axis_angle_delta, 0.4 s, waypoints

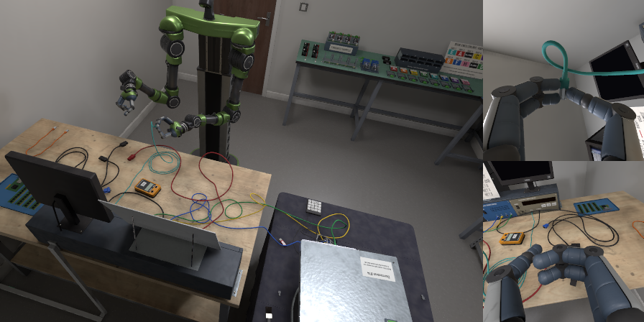R 521 -371 1115, 90 -9 -42, -10 -99 0, 3, tips 0 -42 145, 12 -21 103, -12 -22 103. L 603 -100 1148, 57 -67 47, 77 23 -60, 7, tips 0 13 129, 12 -12 130, -12 -11 130. Base. Camera 1662 563 2107, -70 -12 -70, -25 96 8

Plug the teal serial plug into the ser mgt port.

right position: -0.1 0.0 0.0; gripper: 0.3; index: 0.0 0.0 0.0; middle: 0.0 0.0 0.0
left position: 0.0 0.0 0.0; rotation: -0.67 -0.73 -0.09 0.1; gripper: 0.0; thumb: 0.0 -0.7 -0.3; index: 0.0 0.9 -0.5; middle: 0.0 0.6 -0.3
base: 0.0 0.0 0.0
